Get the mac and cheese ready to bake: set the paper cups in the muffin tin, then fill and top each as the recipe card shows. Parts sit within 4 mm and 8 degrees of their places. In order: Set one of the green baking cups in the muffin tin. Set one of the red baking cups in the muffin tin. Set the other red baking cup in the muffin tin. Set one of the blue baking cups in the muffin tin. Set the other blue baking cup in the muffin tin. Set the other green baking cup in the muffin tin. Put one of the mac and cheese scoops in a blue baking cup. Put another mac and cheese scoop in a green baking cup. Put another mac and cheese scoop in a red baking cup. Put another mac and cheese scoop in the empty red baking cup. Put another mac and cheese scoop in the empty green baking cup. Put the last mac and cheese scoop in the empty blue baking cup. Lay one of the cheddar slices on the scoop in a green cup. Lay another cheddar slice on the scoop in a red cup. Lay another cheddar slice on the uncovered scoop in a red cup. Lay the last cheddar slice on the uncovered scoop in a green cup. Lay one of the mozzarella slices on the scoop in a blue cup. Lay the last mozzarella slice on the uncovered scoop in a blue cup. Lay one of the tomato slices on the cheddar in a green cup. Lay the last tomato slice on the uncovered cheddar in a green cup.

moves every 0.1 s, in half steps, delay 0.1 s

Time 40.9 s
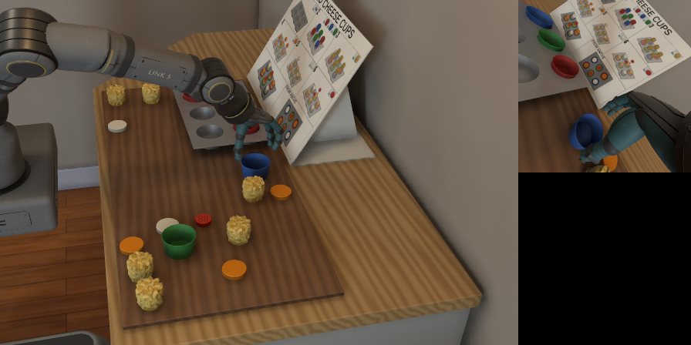C535 R501677523500600500581500559071t513498605i518581605m503581605e415602477

R500536500t500508500i500492500m500492500
R500532500t500511500i500489500m500488500
R500520500t500511500i500489500m500488500
R500512500t500501500i500500499m500499500
Rt500504500i500499500m500501500
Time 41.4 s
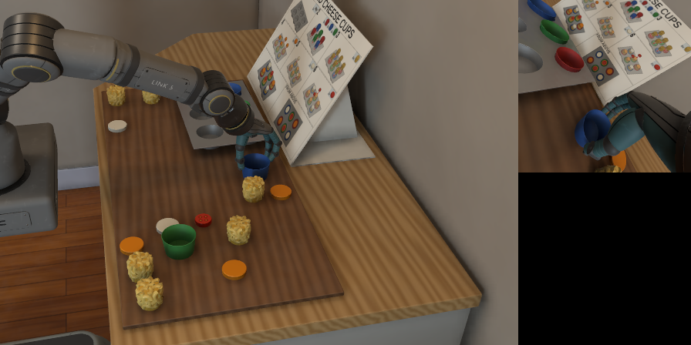C535 R501683523500600500581500559054t513505605i518572605m503571605e416604477

hold
Rt500505500i500497501m500498500
Ri500496500
hold
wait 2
R500480500500498500500
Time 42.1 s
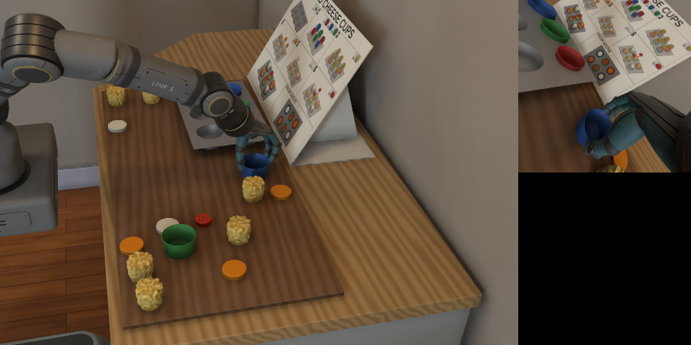C535 R501684523500600500581500559052t513507605i518572605m503571605e417604477

R497458505500494500500
R478438527500484500500
R460436551500474500500t501505500i500497500m500498500
R444450572499464502500
R435470580499460502500
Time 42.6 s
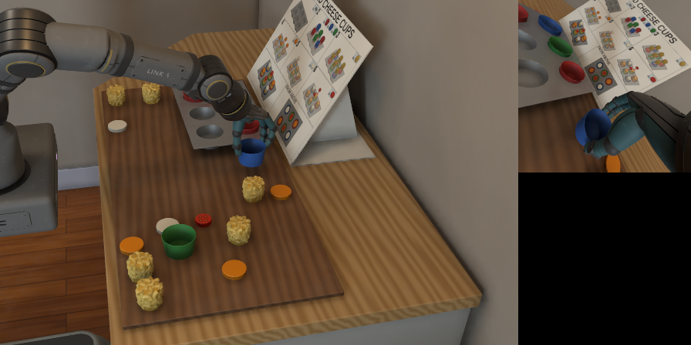C535 R498675527501600500576499565052t513507605i518572605m503571605e414601476

R432488584499460502500e499502498
R435496582500462500500e504504499
R440504577500468500500e508504502
R447508567500474500500e508502508
R457514555502482501500e508500510
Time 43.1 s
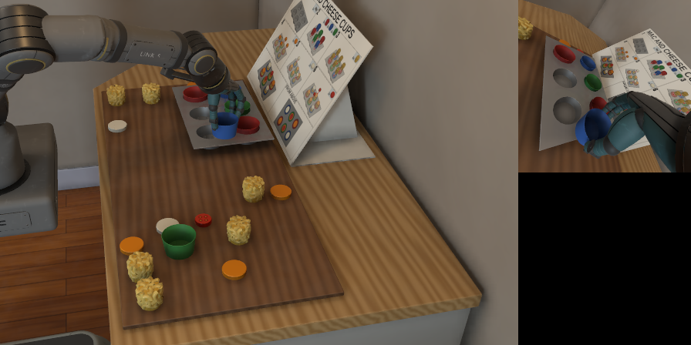C535 R484672545500600499554500584051t513507605i518572605m503570606e413600477

R466516541502488501500
R478516527
R488516515
hold
R499506502
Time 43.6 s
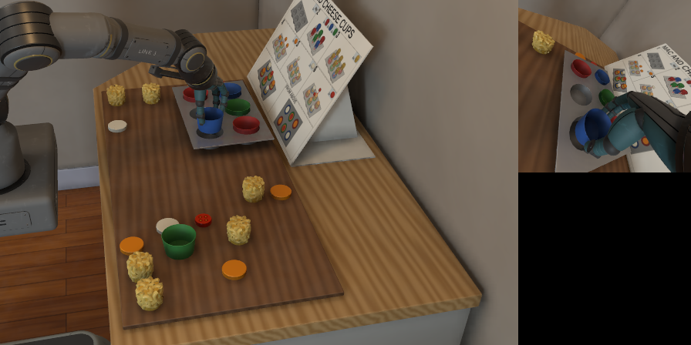C535 R477675554500600500546500589051t513507605i518572605m503570606e414600479

hold
hold
hold
R501512496t499505500i500496500m501498499
R501526496
R501534496
